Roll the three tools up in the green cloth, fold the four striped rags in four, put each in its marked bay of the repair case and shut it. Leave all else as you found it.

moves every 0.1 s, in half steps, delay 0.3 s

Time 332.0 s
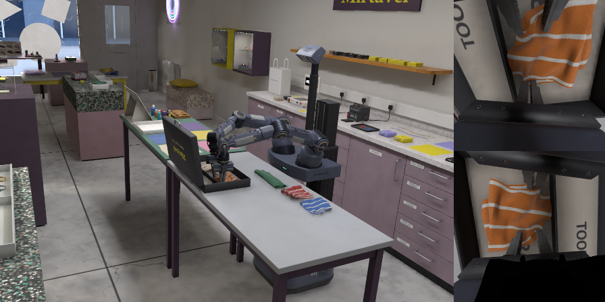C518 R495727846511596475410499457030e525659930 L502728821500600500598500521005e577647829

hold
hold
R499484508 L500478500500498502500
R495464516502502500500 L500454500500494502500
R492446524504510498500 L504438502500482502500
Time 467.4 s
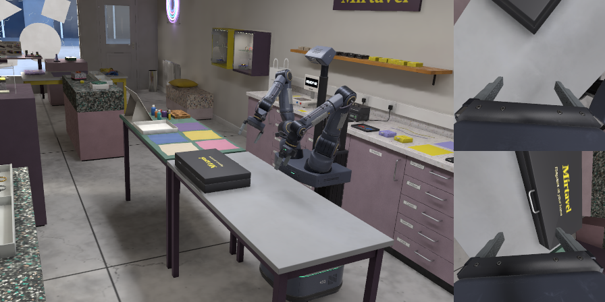C518 R539682898454586479416450480110e599595972 L579692801468595508550509586110e661597821

done
